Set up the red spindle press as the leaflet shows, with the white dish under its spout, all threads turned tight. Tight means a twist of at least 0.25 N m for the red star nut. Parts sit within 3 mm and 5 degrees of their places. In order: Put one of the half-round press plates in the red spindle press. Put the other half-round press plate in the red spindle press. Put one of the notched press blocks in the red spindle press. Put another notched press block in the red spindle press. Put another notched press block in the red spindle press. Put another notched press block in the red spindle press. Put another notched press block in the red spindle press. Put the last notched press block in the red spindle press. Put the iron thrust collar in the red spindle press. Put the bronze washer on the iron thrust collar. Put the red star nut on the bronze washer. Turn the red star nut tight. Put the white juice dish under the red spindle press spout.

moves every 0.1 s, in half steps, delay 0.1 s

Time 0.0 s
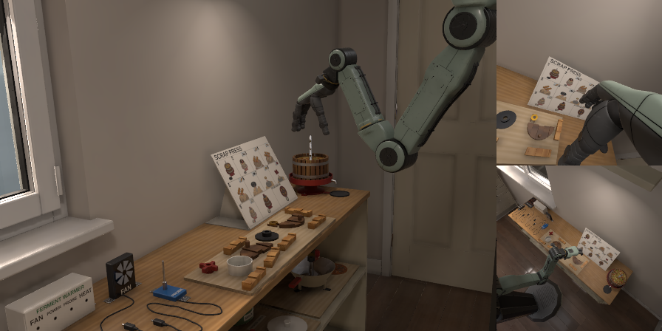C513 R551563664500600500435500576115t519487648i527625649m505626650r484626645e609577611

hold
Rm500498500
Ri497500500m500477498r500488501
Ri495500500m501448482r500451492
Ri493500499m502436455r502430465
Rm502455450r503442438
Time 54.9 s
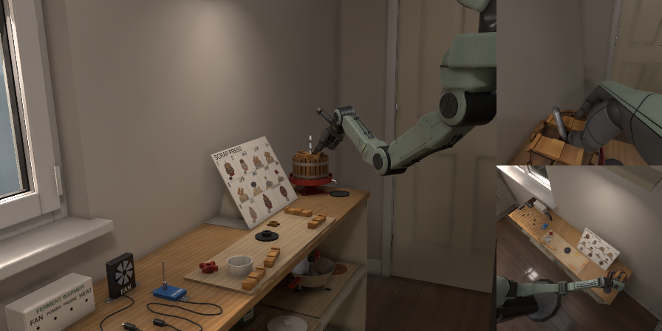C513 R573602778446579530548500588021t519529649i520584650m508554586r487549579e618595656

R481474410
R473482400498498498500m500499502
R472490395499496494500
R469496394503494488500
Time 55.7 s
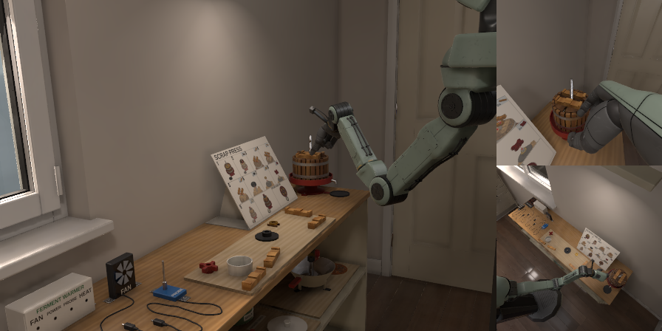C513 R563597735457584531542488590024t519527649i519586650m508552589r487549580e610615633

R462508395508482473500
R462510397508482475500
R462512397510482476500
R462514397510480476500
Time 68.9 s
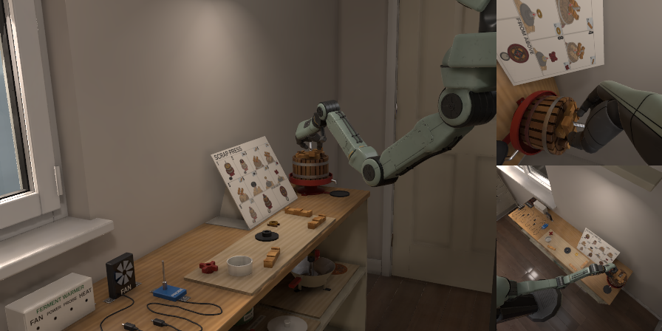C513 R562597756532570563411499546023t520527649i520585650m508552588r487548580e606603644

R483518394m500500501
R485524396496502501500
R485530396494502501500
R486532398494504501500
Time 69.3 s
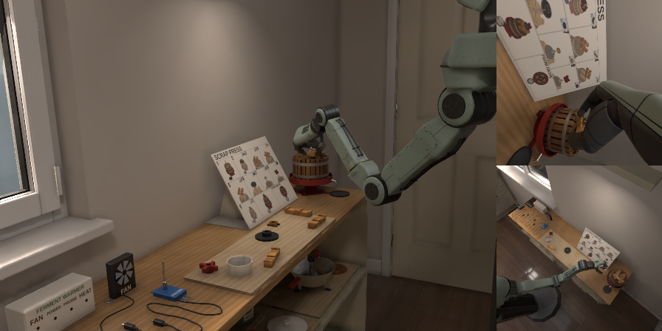C513 R559600735532571563412499547023t520527649i520586650m508552589r487548580e606612634

R486534398
R486534398496502501500
R488536399493502503500
R488540399493504503500
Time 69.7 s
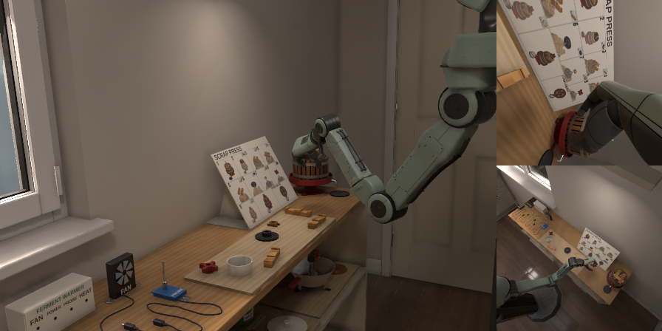C513 R556607712532573560412499548023t520527649i520586650m508552589r487548580e607622620

R488540399494502501500
R488542399494502501500
R490542401
R490544401496502501500
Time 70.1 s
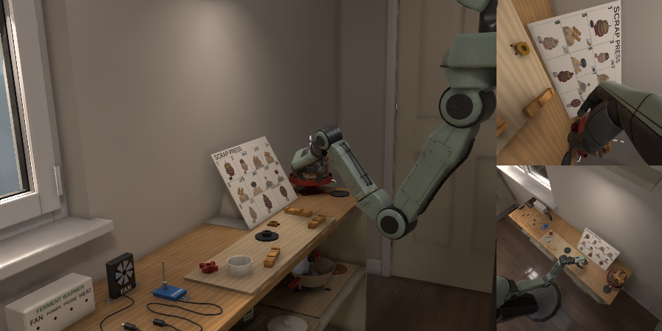C513 R553616690532576557413499549023t520527649i520586650m508552589r487548580e610629605

R490544401493502503500
R491544404
R494546410496502501500
R495544421
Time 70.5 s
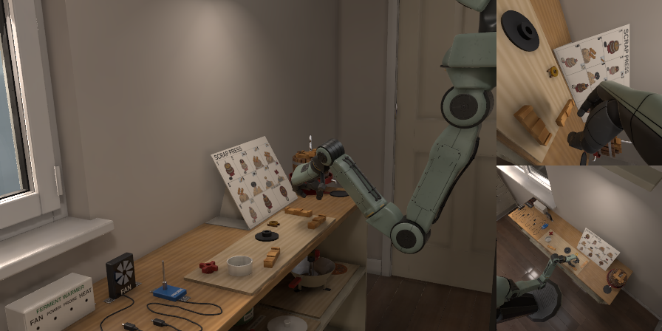C513 R551626668531578554413499550023t520527649i520586650m508552589r487548580e617634592

R498534444
R499524467
R499512485
hold
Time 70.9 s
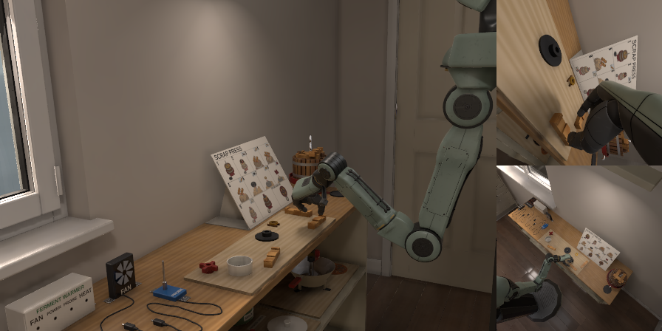C513 R550633655531579553414500551023t520527649i520586650m508552589r487548580e624637585

hold
hold
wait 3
R505516507
R509534514
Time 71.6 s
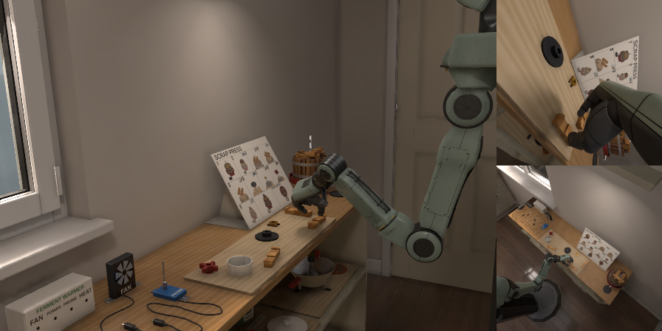C513 R550634654531579553414500551023t520527649i520586650m508552589r487548580e624637585

R509538514
R506532512t500501500
R505526507t500505500i500496500
R503520505
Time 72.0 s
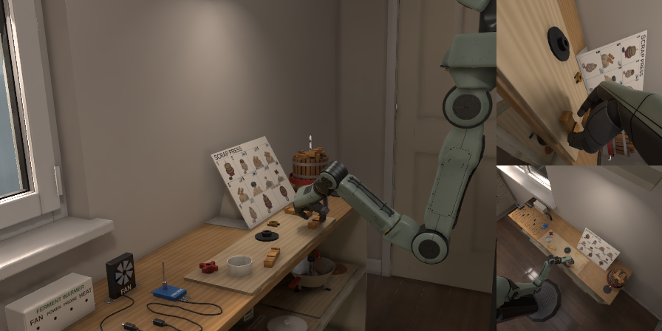C513 R552642657531579553414500551023t520528649i520586650m508552589r487548580e629638583

R502510502t500504500
Rt500503500i501496500
Rt500503500
Rt499503500i500496500
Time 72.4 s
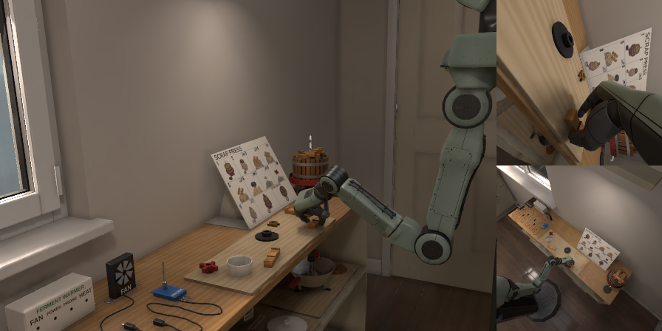C513 R552644658531579553414500551015t520533649i520581650m508552589r487548580e630638583

Rt500504500i500496500
Rt500504500i500496500
Rt500501500i500499500
Rt500505499i500495499m500500499r500500499
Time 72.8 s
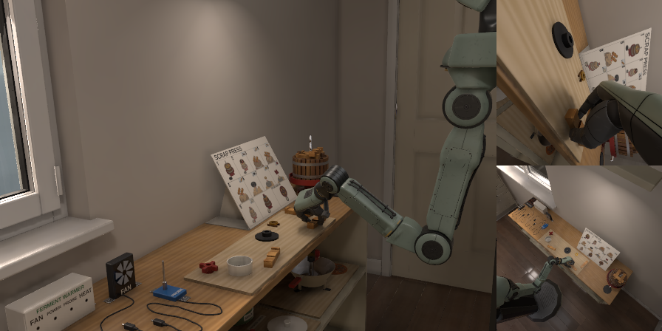C513 R552644658531579553414500551011t520536649i521578650m508552589r487548580e630638583

Rt501511497i502488497m500500496r500500496
Rt502517495i503483495
R500498502m500500496r500500496
R498484510t501517495i502483495m500500496r500500497
R497466522m500500496r500500497
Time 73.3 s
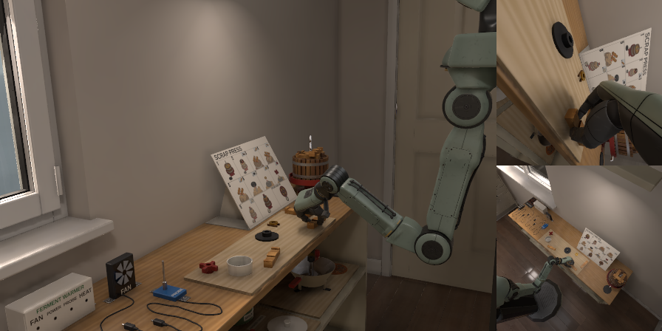C513 R552644658531579553414500551008t520537648i521577650m508552585r487549575e630638583

R492454545m500500496r500501497
R488448571t502517495m500500496r500501497
R487448585
R486450591500498500500m500500497r500501497
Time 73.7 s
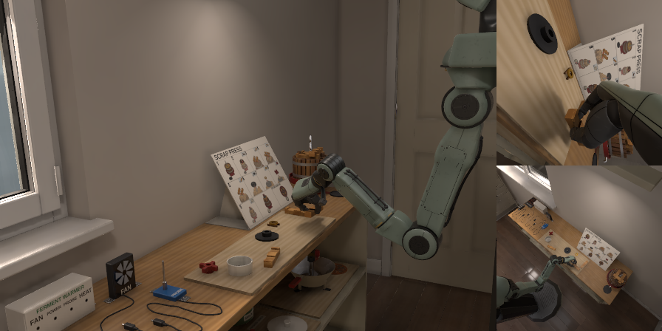C513 R551635668531579553414500551008t519537648i521577650m508552580r487549571e621636590

R487452593502496500500
R489454594502494500500m500501498r500501498
R489456594502494500500
R489458594502494500500
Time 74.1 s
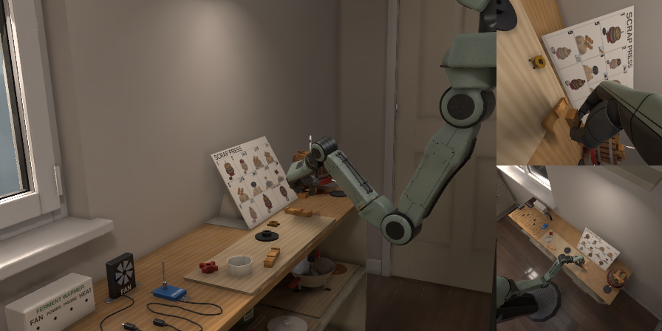C513 R548623691530579554412500548009t519537648i521577650m508553577r487551568e609628608

R489458594502494500500m500501499r500501499
R491458594502494500500
R493460595
R492460597502496500500
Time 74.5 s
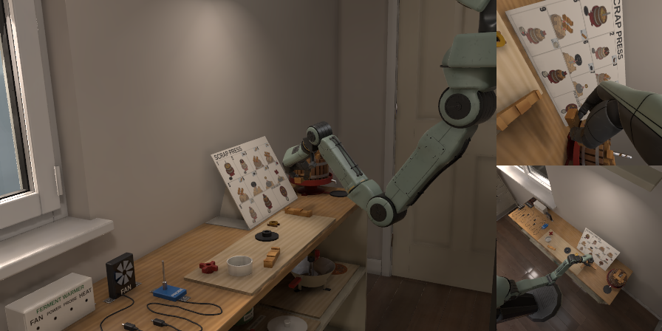C513 R545614712528578555410501545009t519537648i521577650m508554576r487552567e603618623

R492460597
R495462595
R499464596502498500500
R501464597
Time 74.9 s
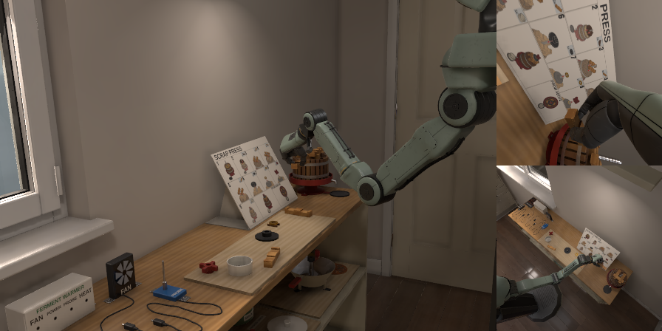C513 R544605734528578556410501543009t519537648i521577650m508554576r487552567e599605638

R502466599
R507470598
R513476597
R519482597504500501500
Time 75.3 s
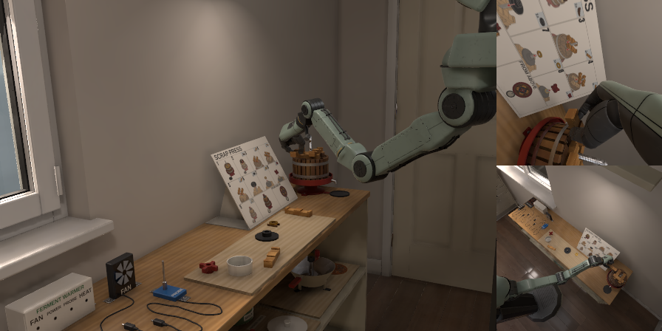C513 R545599753528578556410501543009t519537648i521577650m508554576r487552567e599592649

R527494588
R534504575
R529510552502500502500
R520510529
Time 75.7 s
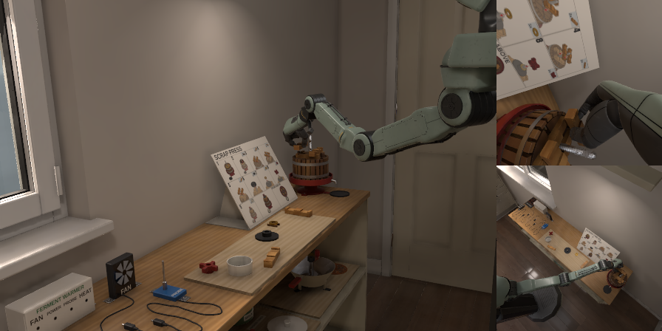C513 R553597775528578556410501544009t519537648i521577650m508554576r487552567e603576661

R508508512502500500500
hold
R498502498
hold
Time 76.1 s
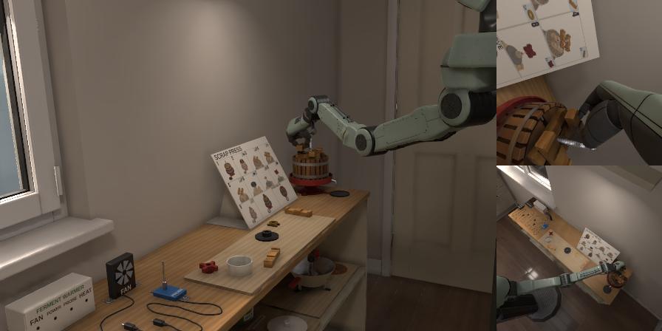C513 R554598777528578557410500544009t519537648i521577650m508554576r487552567e603575661

hold
hold
hold
R500504498500500502500
R503510497500502502500
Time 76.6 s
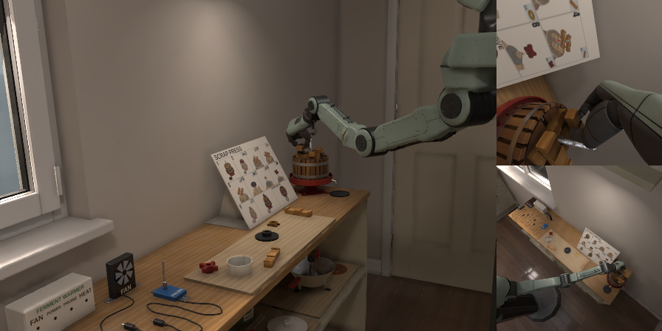C513 R554598777528577557410500544009t519537648i521577650m508554576r487552567e603576661

R505514497
R502514498
R500514500
R500512500t502513496i502487496
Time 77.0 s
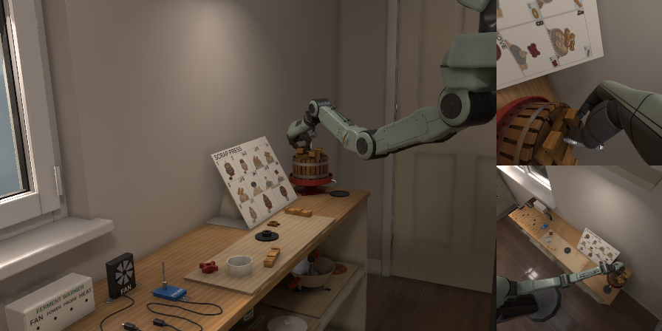C513 R555602777528578556410500544009t519537648i521577650m508554576r487552567e604578660

R500508500t501504499i501496499
R500506500t500499500i500501500
R500500500
Rt500499500
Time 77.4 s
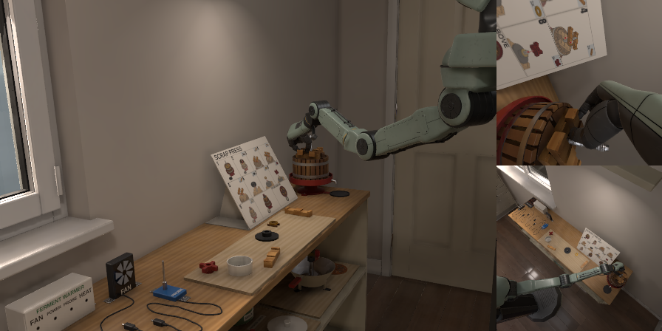C513 R555603777528578556410500544012t519535649i521578650m508554576r487552567e604579660

R500496498i500501500
Rt500497500i500503500
Rt500494500i499505500m500499504r500499503
Rt500494500m500498508r500499506
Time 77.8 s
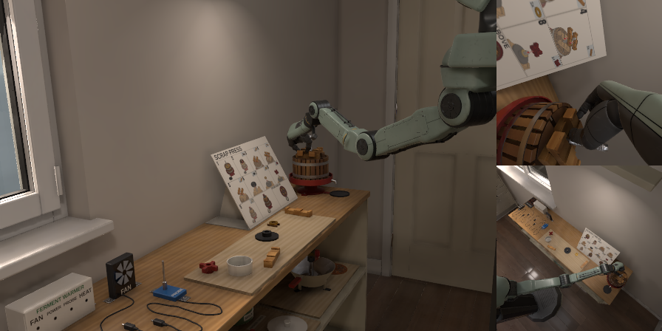C513 R555603777528578556410499544014t520534648i521581650m508554576r487552567e604579660

Rt500494500i500501500m500498509r500499506
Ri500499500m500500507r500499507
R500498500i500499500m500500506r500499506
R498484489t500501500m500500503r500498505
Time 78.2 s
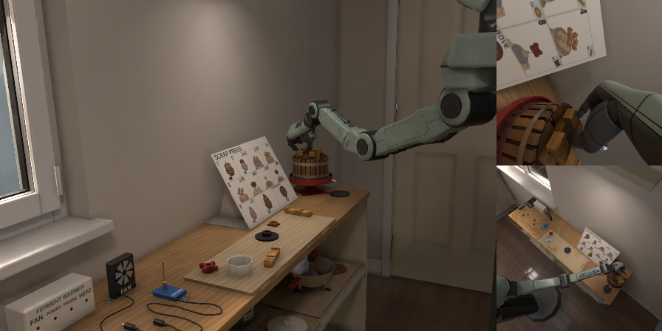C513 R555603777528578556410500544021t520528648i520583650m508552586r487550576e604579660

R494468472500498502500t500499500i500502500m500500503
R491462451497498503500
R487464431496496507500
R484472416493492513500
